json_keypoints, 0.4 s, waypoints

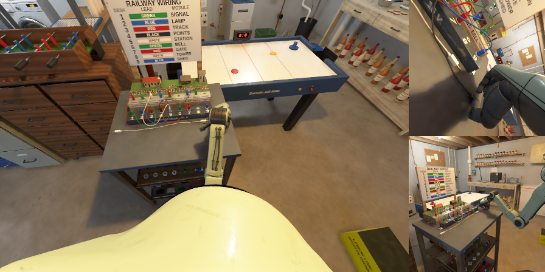R 680 18 12, 22 -36 -91, 94 34 10, 8, tips 22 37 128, 24 76 130, 8 53 89, -14 48 80. Base. Camera 101 15 668, 57 12 -81, 20 -98 0
{"arm": {"points": [653.5, 60.7, 121.4, 667.1, 13.1, 11.2, 693.2, 22.6, 13.8], "thumb": [22.4, 37.0, 128.3], "index": [23.6, 75.5, 130.1], "middle": [8.2, 52.5, 89.4], "ring": [-13.6, 48.0, 79.8]}, "base": [0.0, 0.0, 0.000]}

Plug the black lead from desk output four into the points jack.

{"arm": {"points": [639.4, 54.8, 111.3, 654.9, 8.4, 0.8, 681.8, 19.4, 3.7], "thumb": [22.4, 35.8, 128.4], "index": [23.6, 76.5, 130.1], "middle": [8.4, 52.7, 89.5], "ring": [-13.6, 47.9, 79.8]}, "base": [-0.1, 0.0, 0.000]}
